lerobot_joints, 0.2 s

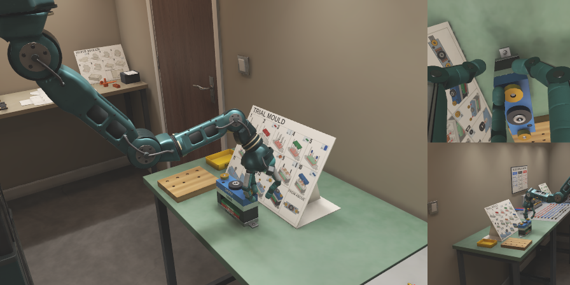R joints 7 30 73 -24 -71 -143, 594 -102 121, -1 0 -100, -74 67 0, 41, tips 0 -28 152, 24 14 152, -26 15 153. Torso joints 831. Base. Camera 17 -977 746, 41 82 -39, 88 -47 -7
{"j1.pos": 6.6, "j2.pos": 30.1, "j3.pos": 73.0, "j4.pos": -23.5, "j5.pos": -70.8, "j6.pos": -143.1, "grip.pos": 27, "thumb_x.pos": 0.0, "thumb_y.pos": -27.7, "thumb_z.pos": 151.9, "index_x.pos": 24.3, "index_y.pos": 14.0, "index_z.pos": 152.1, "middle_x.pos": -25.8, "middle_y.pos": 14.9, "middle_z.pos": 152.8, "t1.pos": 830.6, "forward.pos": 0.0, "left.pos": 0.0, "turn_left.pos": 0.0}

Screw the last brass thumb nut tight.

{"j1.pos": 8.0, "j2.pos": 26.0, "j3.pos": 80.2, "j4.pos": -22.4, "j5.pos": -72.9, "j6.pos": -145.6, "grip.pos": 26, "thumb_x.pos": 0.0, "thumb_y.pos": -27.0, "thumb_z.pos": 151.9, "index_x.pos": 23.8, "index_y.pos": 13.8, "index_z.pos": 152.0, "middle_x.pos": -22.3, "middle_y.pos": 12.9, "middle_z.pos": 151.9, "t1.pos": 830.6, "forward.pos": 0.1, "left.pos": 0.0, "turn_left.pos": 0.0}
